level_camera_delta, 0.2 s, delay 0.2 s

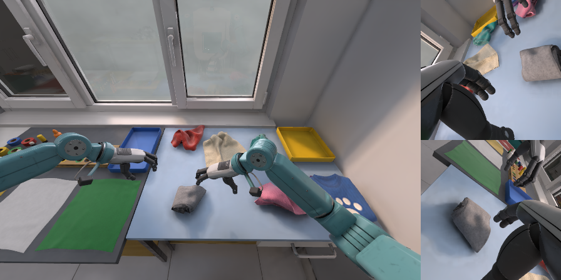R 21 490 283, -5 100 1, -96 -5 26, 96, tips 16 -19 119, 21 113 119, 4 115 121. L -244 465 326, 7 100 5, -86 8 -50, 60, tips 15 -9 124, 21 -84 125, 4 -84 125. Base. Head 0 43. Camera 1303, 0 68 73, 100 0 0

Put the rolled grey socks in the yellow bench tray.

R422511498500502502500t500498499i500501499m500501500 L500500500t500500500i500500500m500500500 B500500500
